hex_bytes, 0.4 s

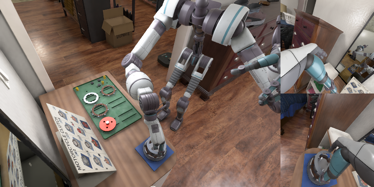R 129 798 377, 7 100 1, 18 0 -98, 69, tips 22 -4 153, 21 117 155, 9 55 81. L 381 342 382, -82 54 -19, -17 9 98, 119, tips 21 13 152, 30 -130 154, 6 -130 154. Base. Camera 899, 4 73 68, 100 -5 0

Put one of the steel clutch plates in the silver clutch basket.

7F58018778008008008B0800800800800800800800800800800800800800800800000800800800800800800800800800800800800
